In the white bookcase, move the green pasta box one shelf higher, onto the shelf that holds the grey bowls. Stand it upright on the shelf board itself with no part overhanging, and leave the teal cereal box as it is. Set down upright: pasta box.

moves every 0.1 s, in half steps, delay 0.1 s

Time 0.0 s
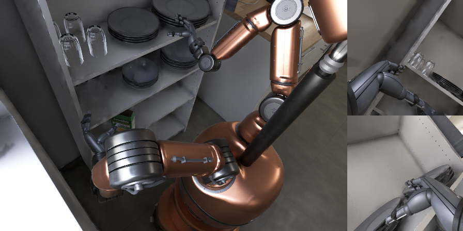C553 R518631457404494529530475592081t513490603i518589604m503590605r489590602e600584421 L464660357528495596595519474080t513510603i518411604m503411605r489410602e495598295

hold
Rt500499500i500502500
Rt500493497i500508496m500505498r500502499
Rt500486492i500511493m500512493r500508496
Rt499483489i500517489m500516490r500512493
Rt500485488i500515489m500516488r500518487
Ri500511491m500510492
Rm500506495
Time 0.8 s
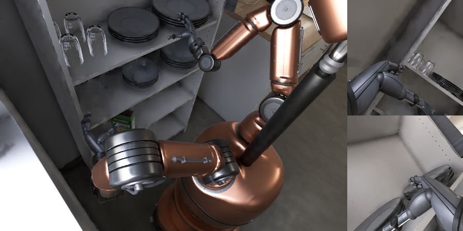C553 R518631457404494529530475592081t512473593i518605595m503605596r489602595e600584421 L464660357528495596595519474080t513510603i518411604m503411605r489410602e495598295

Rr500504497
Ri500499501m500499501r500499501
R500508490498502499500t500504504i500495504m500495504r500495504
R499522474495504494500
R496540455490508490500t500504504i500494504m500495504r500495504
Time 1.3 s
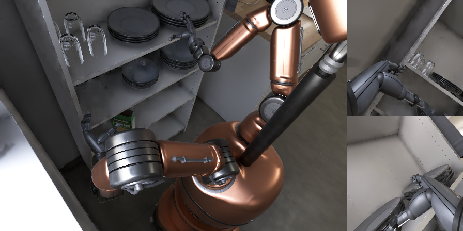C553 R518632456405495530530475592081t513471591i518607593m503608594r489608591e599584421 L464660357528495596595519474080t513510603i518411604m503411605r489410602e495598295

R495558442488512489500t500503502i500495503m500495503r500496503
R492572440486512485500m500496503
R490584443485508484500i500500501m500499500
R488592452485504484500t500504503i500497502m500498501r500499501
R486596462485502484500t500501501i500500501m500500501
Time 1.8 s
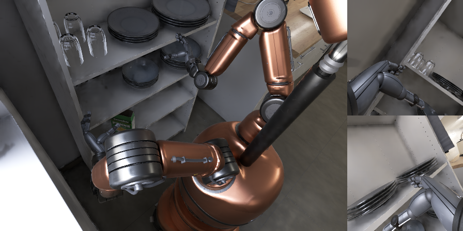C553 R516651441408511538535482592081t513474594i518602596m503602597r489603594e582591422 L464660357528495596595519474080t513510603i518411604m503411605r489410602e495598295

R482598470487500483500t500503502i500499501m500500501
R483600473487498483500t500509505i500493503m500496502
R481600476488496486500t500501501i500500499m500500499
R479600477488496486500i500502499m500500499
R476598475489496487500i500504498m500502499
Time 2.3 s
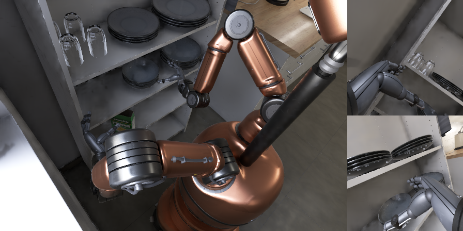C553 R511678433411529534532488594081t513481598i518598598m503600598r490602595e564607424 L464660357528495596595519474080t513510603i518411604m503411605r489410602e495598295

R473596473488496489500
R471596472488498489500t500499499
R473596473488498489500
R473598473490500490500
R472598474493500492500
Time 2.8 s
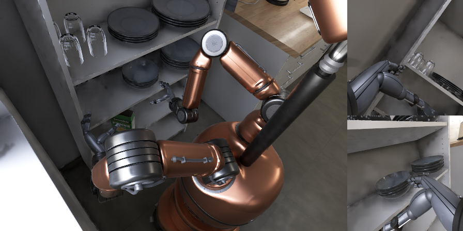C553 R505703427413540529529494595081t513478596i518601597m503602598r490602595e553623422 L464660357528495596595519474080t513510603i518411604m503411605r489410602e495598295

R471600479495500494500
R470600483494502495500
R466598492494502495500
R462594502495502496500
R463584510497502498500
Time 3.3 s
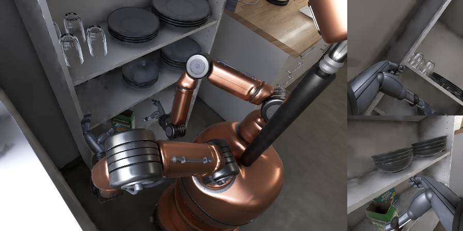C553 R496730422416547528530498595081t513478596i518601597m503602598r490602595e544646417 L464660357528495596595519474080t513510603i518411604m503411605r489410602e495598295

R465570514497500498500
R472550514
R482530511498498499500
R490516507
hold
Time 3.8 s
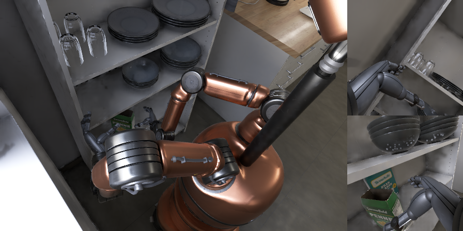C553 R488748425417549527531500595081t513478596i518601597m503602598r490602595e543662413 L464660357528495596595519474080t513510603i518411604m503411605r489410602e495598295

hold
hold
hold
R495516506502498501500t500502502i500496503m500496503r500496503
R485538514502498504500t500503502i500499500m500499500
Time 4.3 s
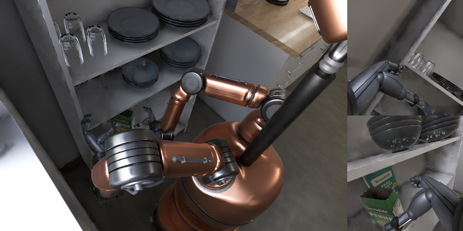C553 R487748425417549526530500595081t513478596i518601597m503602598r490602595e543662413 L464660357528495596595519474080t513510603i518411604m503411605r489410602e495598295

R474554518502498507500t500508504i500496502m500498501
R467558518503496510500t500503501i500498501m500498501
R461550516502496507500t500504502i500497502
R458536514501496506500t500510503i500494502m500496501
R460518510500498503500t500498500i500500501m500499501
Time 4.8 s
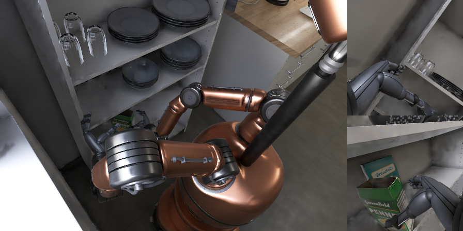C553 R477763430413543525527500596081t513485600i518595600m503597600r490598598e546680407 L464660357528495596595519474080t513510603i518411604m503411605r489410602e495598295

R464506508t500502501i500499501m500499501
R468498506t500493498i500503499m500501500
R474498505t500496498m500501500
R483498503
hold
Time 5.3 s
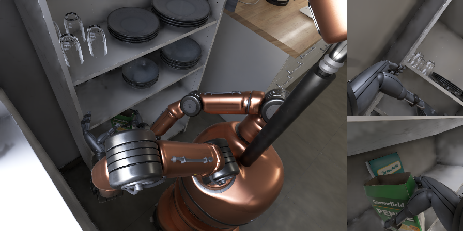C553 R470764432413542525527500596081t513482599i518597600m503598601r490598598e546685403 L464660357528495596595519474080t513510603i518411604m503411605r489410602e495598295

hold
Ri500495503m500494503r500493504
Ri500489505m500488504r500487504
Ri500489505m500488504r500487504
Ri500503498m500489502r500489501
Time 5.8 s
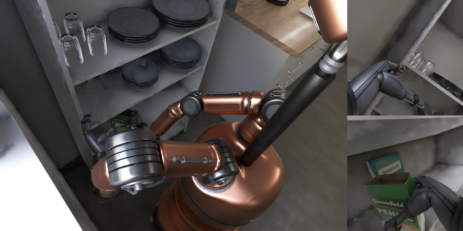C553 R470764432413542525527500596081t513481599i517588604m503588604r490587602e546685403 L464660357528495596595519474080t513510603i518411604m503411605r489410602e495598295

Ri500507497m500488501r500487500
Rm500487500r500488500
Rm500488500r500488500
Rm500488500r500488500
Rm500488500r500488500
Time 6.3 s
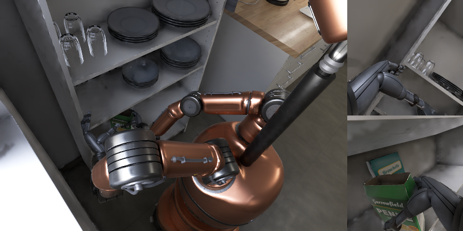C553 R469764432413542525527500596081t513481599i518595601m503571605r490570602e546685403 L464660357528495596595519474080t513510603i518411604m503411605r489410602e495598295

Rm500488500r500501500
Rt500509504i500496502m500501500r500510500
Rt500517505i500491503m500500499
R500500500t500523506i500488504m500497498r500506500
Rt500516503m500493498r500499500
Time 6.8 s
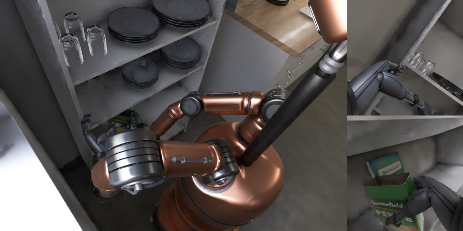C553 R470764432413542525527500596070t513495604i517587604m503568605r490577602e546685403 L464660357528495596595519474080t513510603i518411604m503411605r489410602e495598295

Rt500513502i500487503m500484497
Rt500516501i500484502m500478495
Rt500515501m501478495r500497500
R500498500t500516501i500493500m501478494
R498484499i500498500m501481495r500497500
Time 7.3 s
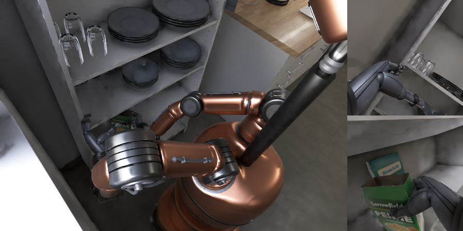C553 R470763432413542525527499596054t512501605i517571606m504565607r490573602e546685403 L464660357528495596595519474080t513510603i518411604m503411605r489410602e495598295

R498468499i500501500m500482495r500497500
R500466500m500481494
R502474501r500497500
R502486501t501516500i500498500r500497500
hold
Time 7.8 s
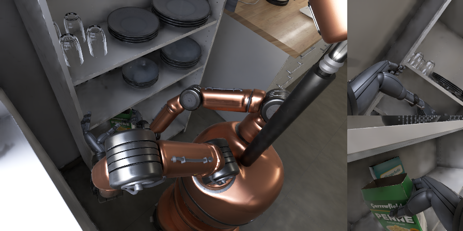C553 R470757432413543525527500596055t512501605i517573606m502564607r490570602e545678406 L464660357528495596595519474080t513510603i518411604m503411605r489410602e495598295

Rr500497499
R500498500
Rr500497500
R502498497
R510492480500498500500
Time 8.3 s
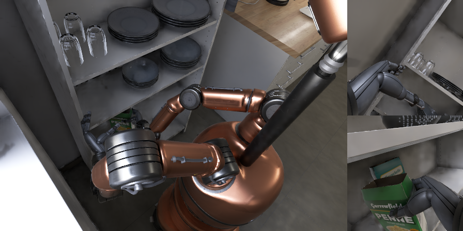C553 R470757432413543525527500596054t512501605i517571606m502564607r490567602e544678406 L464660357528495596595519474080t513510603i518411604m503411605r489410602e495598295

R518486461500496497500m502481494r500497500
R528480441499494494500
R537476426498492493500
R541470414498490493500
R542466412499490492500
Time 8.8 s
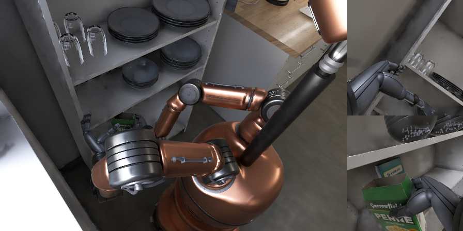C553 R478752415414547519521499598054t512501605i517571606m503564607r490566602e541667406 L464660357528495596595519474080t513510603i518411604m503411605r489410602e495598295

R538456411499490492500
R534446416500490493500
R522426437501490496500
R510408460500490497500
R500396480499490502500
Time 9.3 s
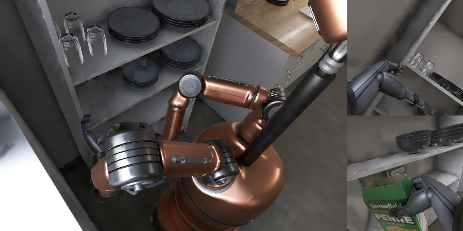C553 R485735396416553510511499599054t513501605i517571606m503563607r490565602e539650403 L464660357528495596595519474080t513510603i518411604m503411605r489410602e495598295

R498394493501490506500
R498392503501490506500
R497392508501490506500
R495392511501490506500
R492394514501490506500
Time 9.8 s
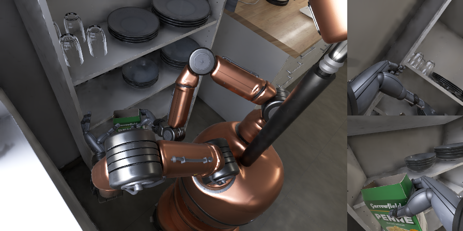C553 R485709396413549503503498600054t513501605i517571606m503563607r490565602e543631408 L464660357528495596595519474080t513510603i518411604m503411605r489410602e495598295

R487394521501490506500
R483398527500488507500
R469412542501488508500e554444535
R456432560501490506500
R444458573501494506500
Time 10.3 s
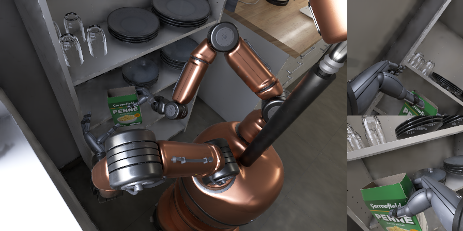C553 R477682406410544494492498600054t513501605i517571606m503563607r490565602e558608417 L464660357528495596595519474080t513510603i518411604m503411605r489410602e495598295

R436482580501494506500
R434502583
R435510582500496500500
R441516573
R449520562500498500500
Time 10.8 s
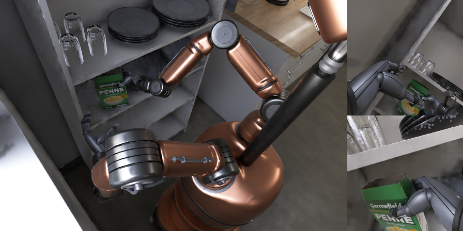C553 R460681427410542490488497599054t513501605i517571606m503563607r490565602e559614423 L464660357528495596595519474080t513510603i518411604m503411605r489410602e495598295

R466526540
R483528520
R495526506
R499522502 L501498498
R501520498
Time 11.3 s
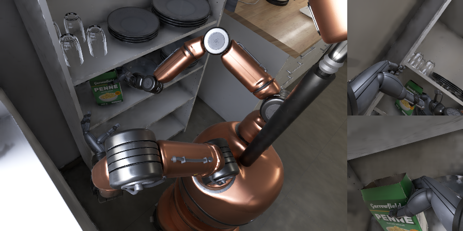C553 R455688433410542490487497599054t513501605i517571606m503563607r490565602e556622425 L464660357528495596595519474080t513510603i518411604m503411605r489410602e495598295

R501518498
Rt498518500i500501500m501483494r500499501
hold
hold
R500504500t496517500i500499500r500497500
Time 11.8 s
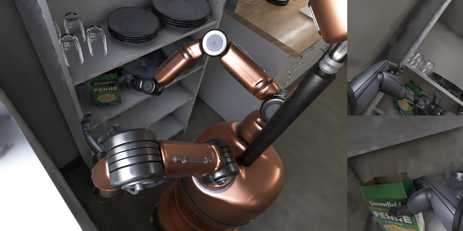C553 R455690432410542490488497599054t515501605i517572606m504563607r490565603e555624425 L464660357528495596595519474080t513510603i518411604m503411605r489410602e495598295

hold
Rt496515501m500486496r500499500
Rt498506500i500500501m500494498
R498500499t500499500i500501500m500501500r500501500
Rt500497500i500503500m500503500r500503500
Rt500496501i500505500m500504500r500505500
Rt500488498i500514499m500520498r500520500
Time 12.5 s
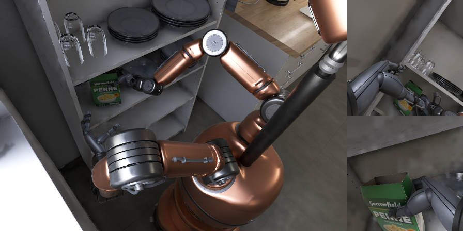C553 R455690432410542490487497599060t515498605i517574606m504566607r490567603e555624425 L464660357528495596595519474080t513510603i518411604m503411605r489410602e495598295

Rt499478490i500528490m500540488r500531493
R501498498t500473482i500527487m500533490r500527492
Rt501481486i500521487m500517493r500516493
Rt498496497i500505496m499501499
R502498501t498507506i500496503
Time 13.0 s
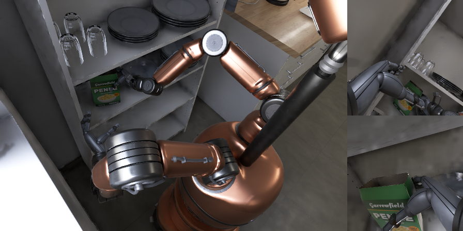C553 R455690432410542490487497599081t515470590i518606594m504602598r489599597e555623425 L464660357528495596595519474080t513510603i518411604m503411605r489410602e495598295

R510498503i500493505
R524498505
R537496507t500503501
R545494506t500502501
R559496494500504500500
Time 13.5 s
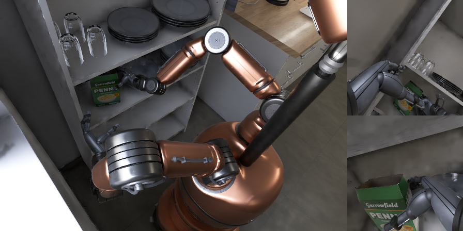C553 R459690433410542490488497599081t513478597i517600598m503600599r489600596e558621427 L464660357528495596595519474080t513510603i518411604m503411605r489410602e495598295

R573496479500512500500
R576498467500518500500
R574498460500520500500
R559500467500516500500
R542500476500512500500
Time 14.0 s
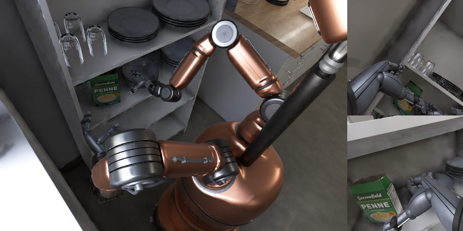C553 R480689427409542501500497600081t513479598i517600598m503600599r489600596e562614427 L464660357528495596595519474080t513510603i518411604m503411605r489410602e495598295

R522500487
hold
hold
hold
hold
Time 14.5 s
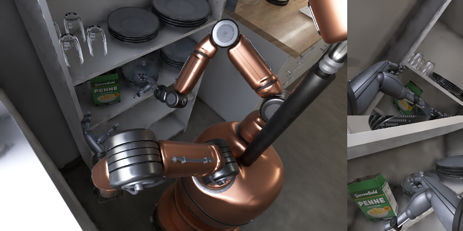C553 R484689425409542505504497600081t513479598i517600598m503600599r489600596e561614426 L464660357528495596595519474080t513510603i518411604m503411605r489410602e495598295

hold
hold
hold
hold
hold
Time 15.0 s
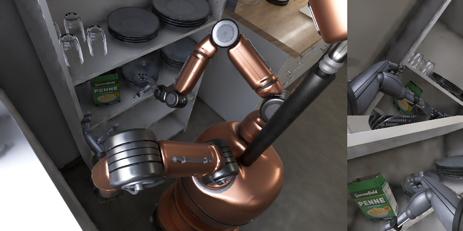C553 R483689425409542505504497600081t513479598i517600598m503600599r489600596e561614426 L464660357528495596595519474080t513510603i518411604m503411605r489410602e495598295

done
